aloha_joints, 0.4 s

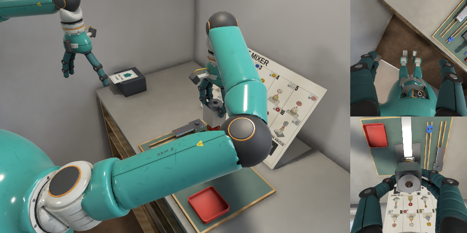R joints 128 88 -76 91 108 -107 -22, 508 -354 239, 0 1 -100, 55 83 1, 42, tips 0 -29 145, 12 30 146, -12 30 146. L joints 150 55 -84 96 -55 97 -15, 436 49 281, 0 0 -100, 0 -100 0, 126, tips 0 75 145, 12 -74 147, -12 -74 147. Torso joints 369. Base. Camera -107 -548 714, 69 37 -62, 45 -89 -3
[2.619, 0.954, -1.473, 1.679, -0.959, 1.686, -0.262, 1.00, 0.000, 0.075, 0.145, 0.012, -0.074, 0.147, -0.012, -0.074, 0.147, 2.235, 1.542, -1.319, 1.587, 1.893, -1.859, -0.389, 0.33, 0.000, -0.029, 0.145, 0.012, 0.030, 0.146, -0.012, 0.030, 0.146, 0.369, 0.000, 0.000, 0.000]

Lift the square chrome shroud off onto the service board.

[2.620, 0.953, -1.473, 1.678, -0.959, 1.686, -0.261, 1.00, 0.000, 0.075, 0.145, 0.012, -0.074, 0.147, -0.012, -0.074, 0.147, 2.323, 1.535, -1.335, 1.472, 1.887, -1.963, -0.470, 0.22, 0.000, -0.008, 0.138, 0.012, 0.012, 0.142, -0.012, 0.013, 0.142, 0.368, 0.000, 0.000, 0.000]
